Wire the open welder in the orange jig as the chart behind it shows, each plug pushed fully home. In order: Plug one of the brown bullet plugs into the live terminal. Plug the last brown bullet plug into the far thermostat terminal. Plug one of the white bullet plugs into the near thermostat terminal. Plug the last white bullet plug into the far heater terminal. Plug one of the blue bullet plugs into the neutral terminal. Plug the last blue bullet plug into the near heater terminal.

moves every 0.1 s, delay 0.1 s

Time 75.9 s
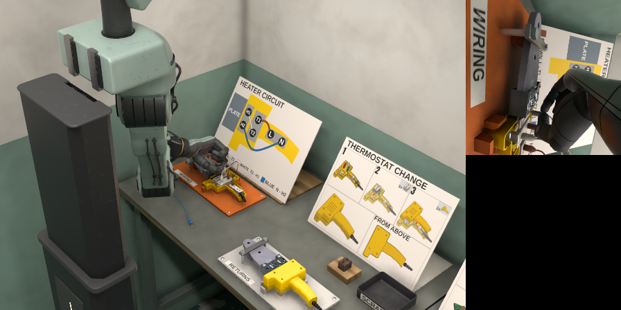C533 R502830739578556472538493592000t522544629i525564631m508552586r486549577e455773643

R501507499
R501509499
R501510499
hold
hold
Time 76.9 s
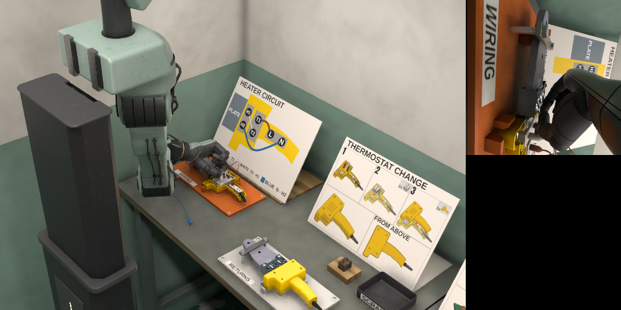C533 R502833738578556472538493592000t522547628i526561630m508552585r486549576e455773643

Rt501506497r500500498
Ri501494497r500500499
Rt500504498i500497498m500500496r500501497
R499499500501501501500t501503499i500499499m500500497r500501498
R497495501502503502500t500497500i499505500m500500502r500499502
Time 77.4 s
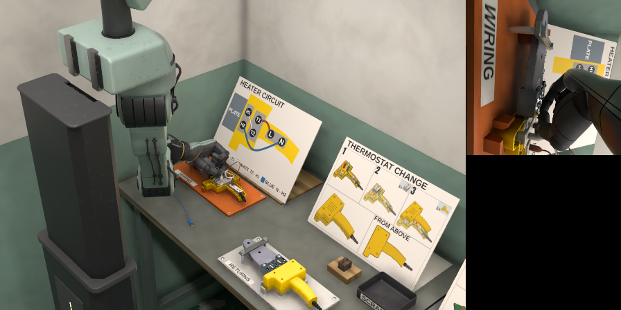C533 R502833738578556472538493592000t522547628i527561630m508552583r486550574e455773643

R497492501503505503500t500491501i498512501m500500507r500499506
R497492501504506504500t500490501i498513501m500501508r500499506
R498493500506508504500r500500505
R500494498508511505500t500497500
R500495497510513506500m500500501
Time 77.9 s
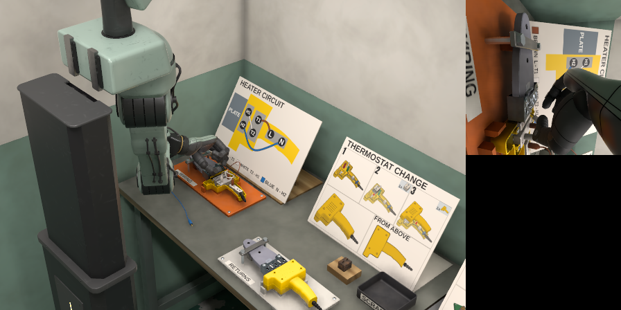C533 R500830738571564469549488586007t522537629i524575631m508553589r486549579e455772645

R500495497511513507500
R500494496511513506500t500501500i499499500
R500494496510513506500
R500494497510513506500
R500495497511513506500
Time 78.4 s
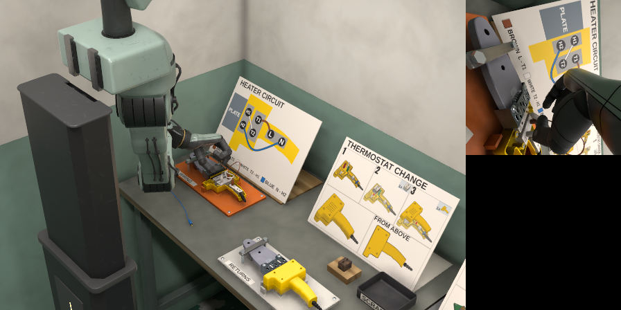C533 R499827736554578468571479568006t522538629i524575631m508553590r486549580e455771646

R501497497510512505500
R502499498508510503500
R502499499508508501500
R502500499508508501500
R502500498507508501500
